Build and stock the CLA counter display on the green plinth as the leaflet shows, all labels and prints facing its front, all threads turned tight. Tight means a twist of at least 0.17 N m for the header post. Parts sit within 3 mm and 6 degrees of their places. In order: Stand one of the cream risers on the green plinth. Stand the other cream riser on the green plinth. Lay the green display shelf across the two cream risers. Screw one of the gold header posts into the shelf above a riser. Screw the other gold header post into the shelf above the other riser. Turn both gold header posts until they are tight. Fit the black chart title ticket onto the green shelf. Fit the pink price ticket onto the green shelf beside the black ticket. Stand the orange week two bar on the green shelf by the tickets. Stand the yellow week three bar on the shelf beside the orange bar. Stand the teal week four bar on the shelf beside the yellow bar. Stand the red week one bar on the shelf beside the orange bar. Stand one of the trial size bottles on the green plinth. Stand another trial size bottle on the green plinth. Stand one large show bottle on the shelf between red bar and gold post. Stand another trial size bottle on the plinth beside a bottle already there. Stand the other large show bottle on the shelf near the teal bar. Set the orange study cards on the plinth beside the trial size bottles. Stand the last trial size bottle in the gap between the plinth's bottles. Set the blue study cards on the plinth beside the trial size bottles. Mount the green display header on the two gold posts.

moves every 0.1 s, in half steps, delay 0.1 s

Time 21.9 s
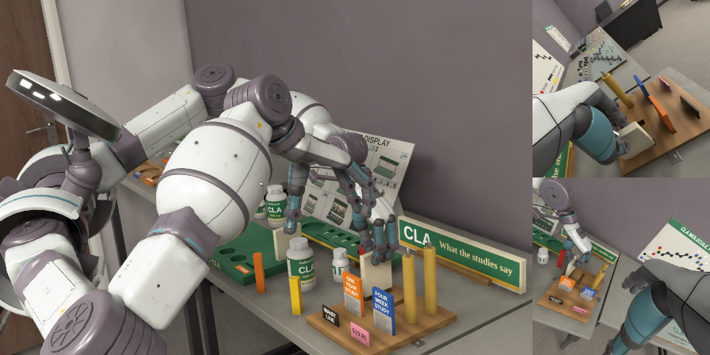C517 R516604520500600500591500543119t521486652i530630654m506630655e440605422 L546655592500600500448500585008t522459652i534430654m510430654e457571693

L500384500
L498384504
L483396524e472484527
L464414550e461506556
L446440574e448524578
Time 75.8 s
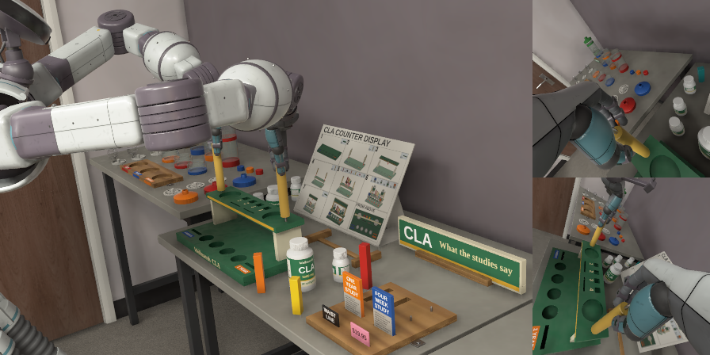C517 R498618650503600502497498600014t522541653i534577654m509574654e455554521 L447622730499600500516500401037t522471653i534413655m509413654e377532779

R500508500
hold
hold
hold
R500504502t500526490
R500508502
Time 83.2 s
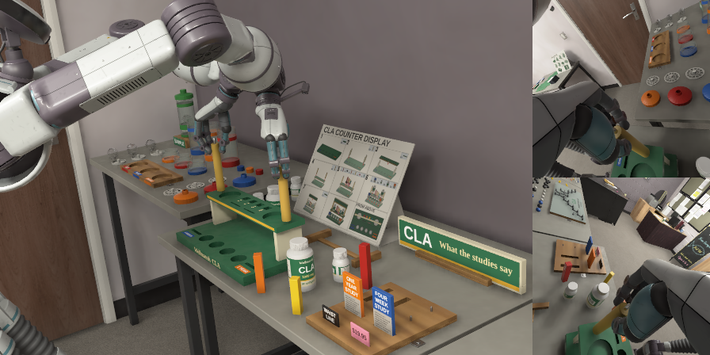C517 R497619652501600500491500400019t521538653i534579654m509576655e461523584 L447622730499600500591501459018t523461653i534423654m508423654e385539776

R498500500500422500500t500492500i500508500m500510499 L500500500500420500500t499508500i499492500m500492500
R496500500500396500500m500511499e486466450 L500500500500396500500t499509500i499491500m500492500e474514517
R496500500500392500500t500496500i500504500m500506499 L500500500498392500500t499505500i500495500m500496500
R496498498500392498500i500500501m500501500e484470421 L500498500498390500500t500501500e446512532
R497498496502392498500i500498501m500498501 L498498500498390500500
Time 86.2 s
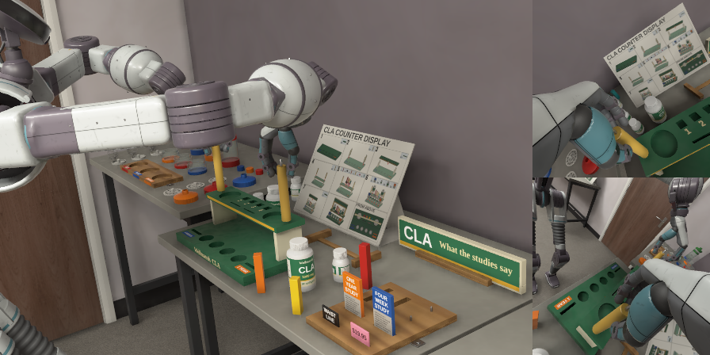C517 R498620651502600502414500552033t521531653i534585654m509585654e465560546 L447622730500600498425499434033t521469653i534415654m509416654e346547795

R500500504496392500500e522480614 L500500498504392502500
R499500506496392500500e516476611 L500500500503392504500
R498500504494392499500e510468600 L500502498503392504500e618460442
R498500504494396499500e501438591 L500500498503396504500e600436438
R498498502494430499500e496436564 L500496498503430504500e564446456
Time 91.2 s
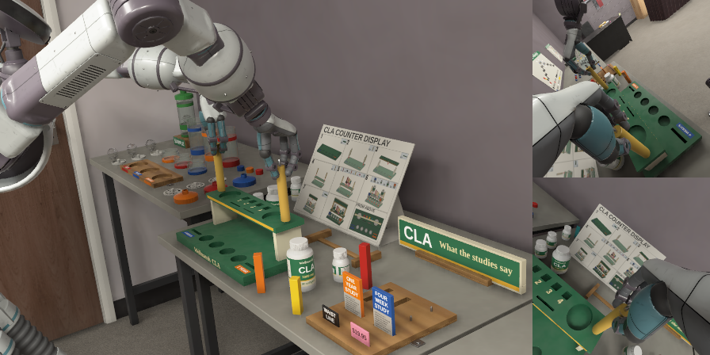C517 R498620650501600500580499561013t521539652i535574654m509572654e448510537 L447622730500600500470500595013t522459653i534426654m508425654e340556797

R500500502500582498500 L500500500500582500500
R500500502498596500500 L502500500502598500500
R500500504498602500500 L502500500502606502500e611498467
R499500506498606500500e534510603 L502500500501608504500
R498498504496608500500t504526491i496485495 L500500500502608502500e602478458
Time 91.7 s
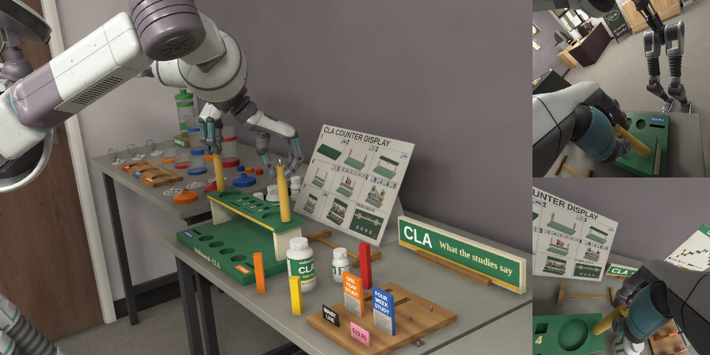C517 R497620651501600502599499483013t521539652i535574654m509572654e455517551 L448622730501600498551501586013t522459653i534426654m508425654e363556791

R498498502496608501500 L500500498504610502500e594474455
R500498504498608500500 L500500498504610502500
R500500504498608500500 L500500498504610500500e570466458
R500500504496604501500e511516590 L500500498504606500500e556432457
R498498504496572503500 L500500500506574501500e536434466
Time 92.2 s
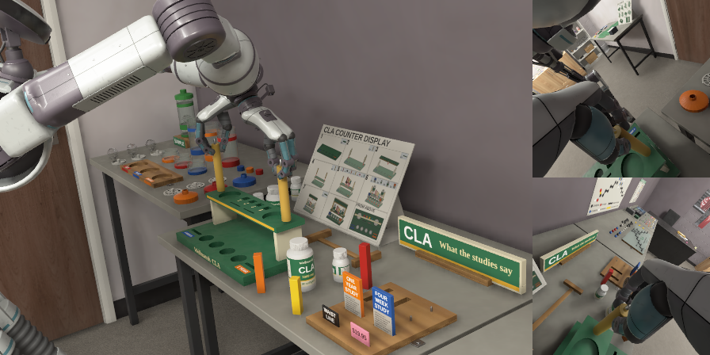C517 R497620651502600501544500410014t521539652i533574655m508572654e460520574 L448622730500600497600500507013t522459653i534426654m508425654e381548781

R498498502498534502500 L498500500506534501500
Lt500475491i497511496
R500498502 L498500500502500500500t499478493i498510497m500511495
Lt499481494i498509497m500510496
Lt499482494i498508497m500509496
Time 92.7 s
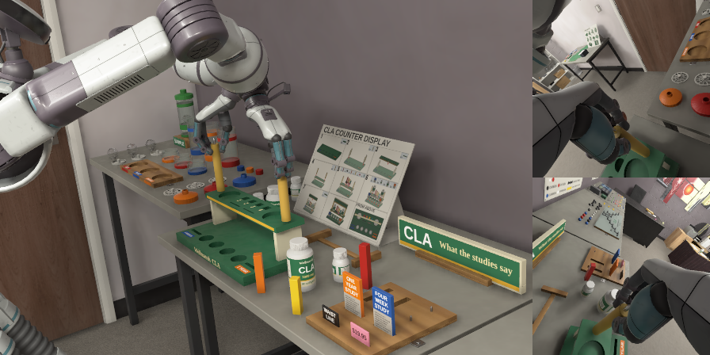C517 R497620652501600500530500405014t521539652i533574655m508572654e461521578 L447622730499600499600501493014t522460653i534426654m508425654e383544779

Li498508497
L500500500
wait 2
R500498502500504500500t502516495i499491497m500493497 L500500500500504500500t499489497i499505499m500506498
R500498502500506500500t500503499i500498499m500499499 L500500500500508500500t500498500i500501500m500501500
R500500500500508500500t500499500i500501500m500501500 L500500500500508500500t500501500i500499500m500499500
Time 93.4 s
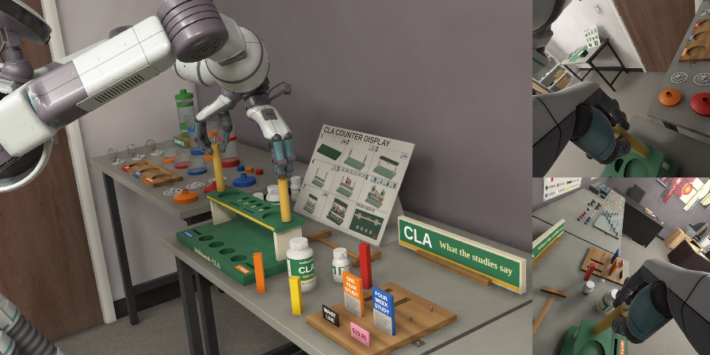C517 R497619652501600500528500404015t521538653i534574655m509572654e461521579 L448622730499600499600501490015t522460653i534425655m508425654e383544778

R500500500500508500500 L498500500500508500500
R500500500500508500500t501500500i499501500m500501500e499498508 L498500500500508500500t500500499i500499500m500499500
R500500500500500500500t501500500i499501500e498494504 L500500500500500500500t499500500i500499500m500499500
R500500500500462500500t501496500i499504500m500504500e495484479 L500500500500462500500t499503500i500496500m500495500e489498509
R498500498500418502500t500492500i500510499m500511499 L500500500500418498500t499508500i499491500m500491500
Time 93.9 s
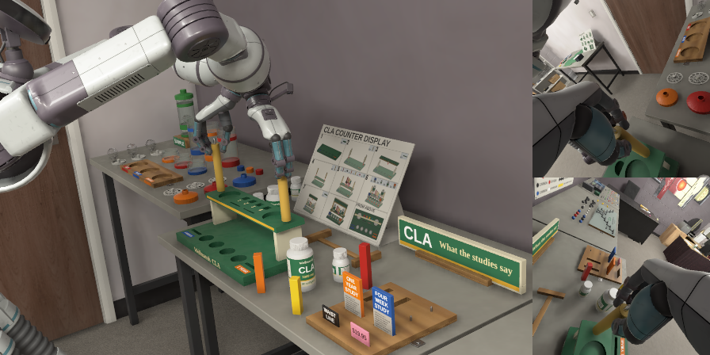C517 R497620652501600500533499406020t521536653i533577655m508575654e460520579 L448622730499600499600501495021t522463653i534422654m508422654e383544779

R496500498500394500500t500492500i500510499m500513499e485474424 L498500500500394500500t499508500e454510527
R496498498502388500500t500497500i500505500m500508500 L498500500498388500500t500504500i500496500m501497500
R496498498502388500500t500501501m501501501e481486393 L500498500498388500500e425510539
R499498496502388498500 L500500502498388500500
R499498496502388498500t500502500i501499500e477510376 L500498502498388500500t500499500e402508542
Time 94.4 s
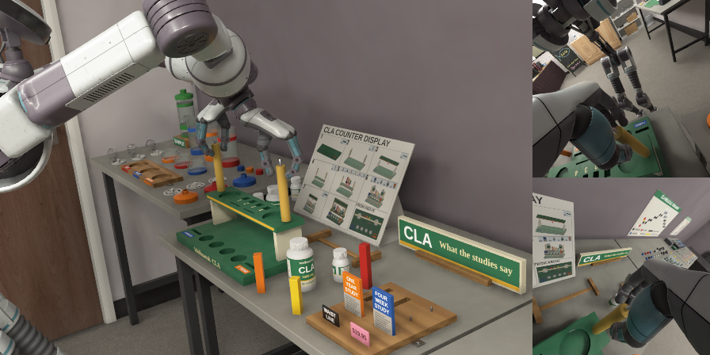C517 R497620652501600499596499473035t521530654i533586655m509585654e457516556 L448622730500600501562500579034t521469653i534415654m509415654e368546787

R499500494502390500500e475520374 L498500502498390498500
R499498494502396500500e474522388 L500498500496398498500
R500500496504404500500 L498498500496404498500
R502502496504418500500e478510435 L498500500496416498500
R504502499504432500500e481494461 L500500500499432496500
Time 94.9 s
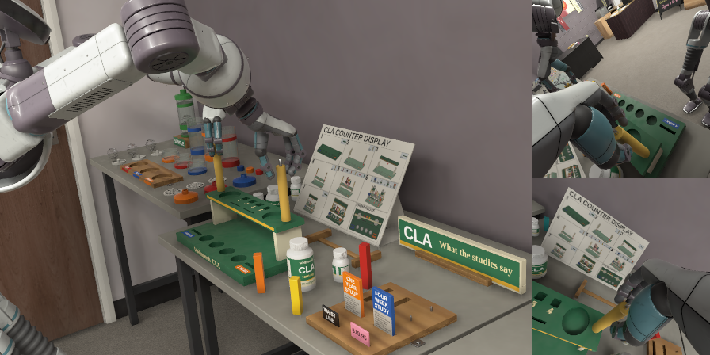C517 R497620650501600498583500556033t521532653i534585655m509585655e451521533 L447622730499600501479499598033t521469653i534415654m509415654e344548795

R502498500504442500500 L500500500498444498500
R502500498502446502500 L500500502498446498500e449498506
R504500499502448502500e504542468 L500498500498446498500
R504498499502448500500e513580459 L500498498500448498500
R502500496502448500500e518606456 L500500498500448498500
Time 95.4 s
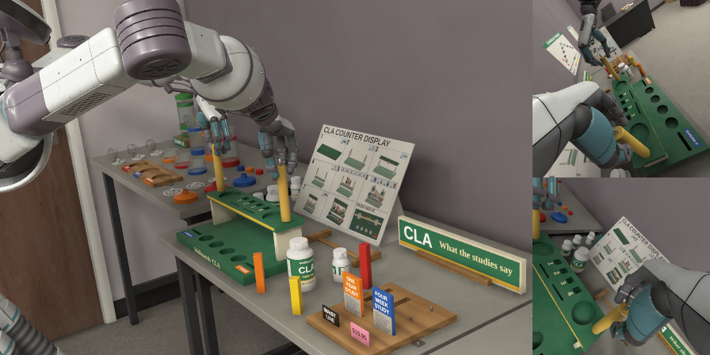C517 R498619651502600499547500588033t521532653i534585655m509585655e450527526 L447622731499600500436500577033t521469653i534415654m509415654e333547797

R504500499502446502500e519608464 L500500498500448498500
R504500499502446502500e519604480 L500498500500446498500e469506504
R502502500500442502500 L498502500500444498500e477524505
R502500500500438500500 L498500500500440500500e485532506
R502500502500436502500 L500500500500438500500e495536507
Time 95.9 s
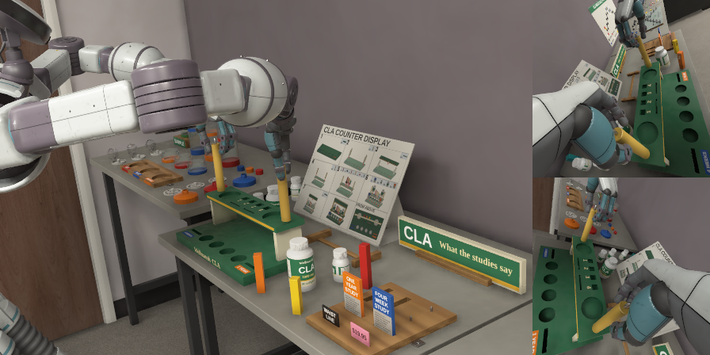C517 R498619651502600500499500600033t521532653i534585655m509585655e455549523 L447622730499600499407499537033t521469653i534415654m509415654e326550798

R502504500500432502500e515526524 L500500500502432498500e505538505
R502502502500426502500e528542550 L502500500502426498500
R502504502498422502500 L500502500502422498500
R502504502498416502500e536536581 L502500500502416500500
R504500502498408502500 L502498500502410500500
